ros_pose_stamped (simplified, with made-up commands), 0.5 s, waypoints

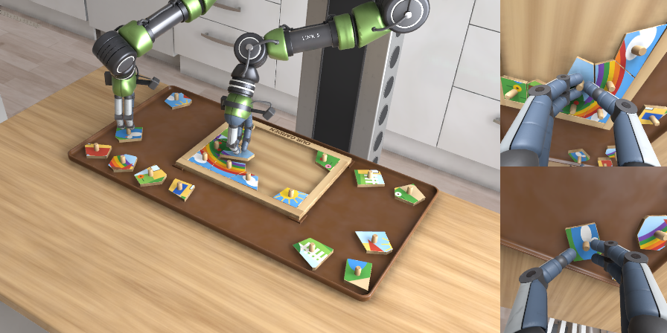R 414 -357 53, 0 0 -100, 86 51 0, 21, tips 0 -19 145, 12 18 147, -12 18 147. L 351 -69 52, -4 -1 -100, 98 19 -4, 0, tips 0 8 146, 12 -10 147, -12 -9 147. Base. Camera 1420 594 963, -68 -40 -61, -53 85 4
right_pose: {position: {x: 0.4140, y: -0.3565, z: 0.0527}, orientation: {x: 0.496, y: 0.868, z: 0.001, w: 0.000}}
right_gripper: {position: 0.0205}
right_thumb: {thumb_x: 0.0000, thumb_y: -0.0195, thumb_z: 0.1455}
right_index: {index_x: 0.0115, index_y: 0.0180, index_z: 0.1466}
right_middle: {middle_x: -0.0115, middle_y: 0.0183, middle_z: 0.1468}
left_pose: {position: {x: 0.3515, y: -0.0689, z: 0.0524}, orientation: {x: -0.638, y: -0.770, z: 0.016, w: 0.013}}
left_gripper: {position: 0.0000}
left_thumb: {thumb_x: 0.0000, thumb_y: 0.0076, thumb_z: 0.1456}
left_index: {index_x: 0.0115, index_y: -0.0095, index_z: 0.1471}
left_middle: {middle_x: -0.0115, middle_y: -0.0093, middle_z: 0.1471}
base: {forward: 0.0000, left: 0.0000, turn_left: 0.000}

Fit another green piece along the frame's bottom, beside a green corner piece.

right_pose: {position: {x: 0.4155, y: -0.3566, z: 0.0336}, orientation: {x: 0.496, y: 0.868, z: 0.001, w: 0.001}}
right_gripper: {position: 0.0063}
right_thumb: {thumb_x: 0.0000, thumb_y: -0.0117, thumb_z: 0.1455}
right_index: {index_x: 0.0115, index_y: 0.0104, index_z: 0.1466}
right_middle: {middle_x: -0.0115, middle_y: 0.0093, middle_z: 0.1468}
left_pose: {position: {x: 0.3530, y: -0.0694, z: 0.0481}, orientation: {x: -0.637, y: -0.770, z: 0.016, w: 0.013}}
left_thumb: {thumb_x: 0.0000, thumb_y: 0.0039, thumb_z: 0.1443}
left_index: {index_x: 0.0115, index_y: -0.0066, index_z: 0.1462}
left_middle: {middle_x: -0.0115, middle_y: -0.0063, middle_z: 0.1464}
